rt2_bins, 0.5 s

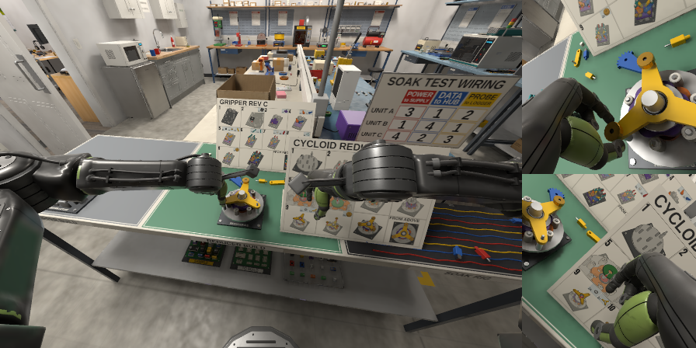R 379 -130 1051, 0 0 -100, 99 11 0, 25, tips 15 19 124, 15 75 125, 7 44 74, -10 40 66, -21 39 59. L 472 124 969, 1 0 -100, -97 -25 0, 12, tips 15 -28 125, 15 -66 125, 6 -44 74, -10 -40 66, -22 -39 60. Base. Head 0 41. Camera 107 0 1396, 75 0 -66, 0 -100 0

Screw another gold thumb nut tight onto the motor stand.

0 128 129 128 128 128 128 189 128 128 128 128 128 128 128 128 128 128 128 128 128 128 128 128 128 128 129 127 83 255 132 99 113 135 161 112 128 128 124 128 128 124 129 128 124 128 128 128 128 128
